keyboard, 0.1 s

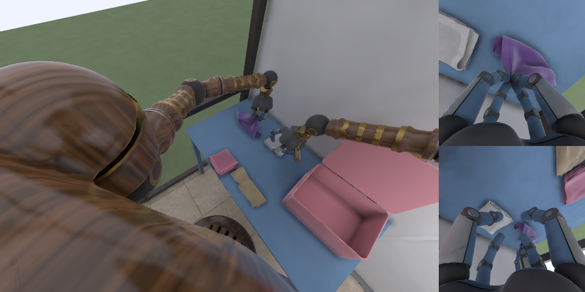R 325 729 454, -15 95 27, -66 -30 69, 59, tips 0 -39 179, 40 0 179, 0 40 179, -39 0 179. L 253 780 708, 0 100 0, -94 0 -35, 7, tips 0 12 180, 17 -2 180, 1 -15 180, -15 -1 179. Base. Head 35 58. Camera 1685, 0 85 53, 100 0 0

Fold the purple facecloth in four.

R> a4 s1 i1 q2 j1 L> a5 r9 s2 q1 x7
